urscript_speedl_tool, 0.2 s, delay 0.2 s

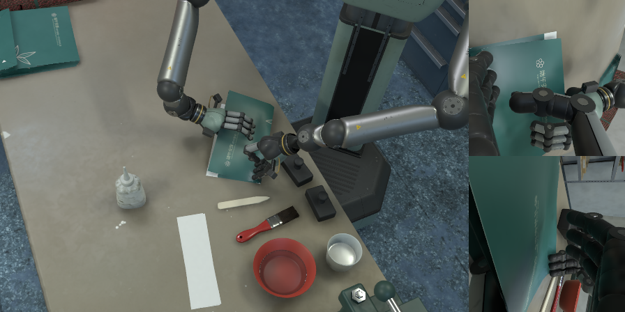R 93 1386 992, 89 43 -16, 42 -90 -7, 30, tips 0 -17 141, 23 31 147, 0 31 147, -23 30 147. L 90 1350 885, -72 68 15, -66 -74 14, 27, tips 0 -24 108, 23 -69 148, 0 -68 149, -23 -68 149. Camera 1425, 4 83 55, 100 -5 0

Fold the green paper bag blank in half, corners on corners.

speedl(in_tool([-0.001, 0.016, -0.008, 0.01, 0.02, -0.01]), a=5) # right
rq_move(174) # right
set_thumb([0.000, -0.011, 0.016]) # right
set_index([0.000, 0.000, 0.000]) # right
set_middle([0.000, 0.000, 0.000]) # right
set_ring([0.000, 0.000, 0.000]) # right
speedl(in_tool([0.001, 0.001, 0.003, 0.00, 0.00, 0.00]), a=5) # left
rq_move(190) # left
set_thumb([0.000, 0.001, 0.015]) # left
set_index([0.000, 0.000, 0.000]) # left
set_middle([0.000, 0.000, 0.000]) # left
set_ring([0.000, 0.000, 0.000]) # left
